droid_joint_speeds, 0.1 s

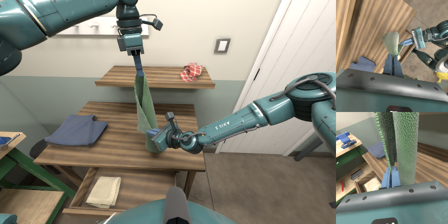R joints 95 15 -129 108 -21 -36 -57, 467 100 1024, 52 76 -39, 83 -56 0, 3. L joints 113 23 -93 67 110 -101 -27, 536 126 1259, 0 -6 -100, -96 -30 1, 3. Torso joints 499. Base. Head 3 40. Camera 114 5 1436, 76 4 -64, 5 -100 0

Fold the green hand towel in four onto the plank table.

[0.09, 0.06, -0.02, -0.04, 0.00, 0.29, 0.03, 1.00, 0.00, 0.01, -0.04, -0.04, -0.01, -0.02, 0.39, 1.00, 0.000, 0.000, 0.000, 0.00, 0.00, 0.00]
